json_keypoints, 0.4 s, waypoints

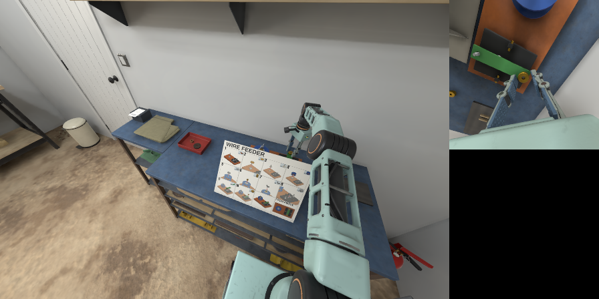R 732 23 888, 1 0 -100, 76 65 0, 37. Base. Camera -5 165 1542, 65 26 -71, 37 -93 0
{"arm": {"points": [731.5, 23.4, 1008.3, 710.4, 5.0, 888.2, 753.8, 41.8, 888.4]}, "base": [0.0, 0.0, 0.000]}

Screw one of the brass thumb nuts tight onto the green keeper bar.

{"arm": {"points": [731.6, 23.2, 1007.8, 725.2, -4.4, 887.7, 739.1, 51.4, 887.9]}, "base": [0.0, 0.2, 0.000]}
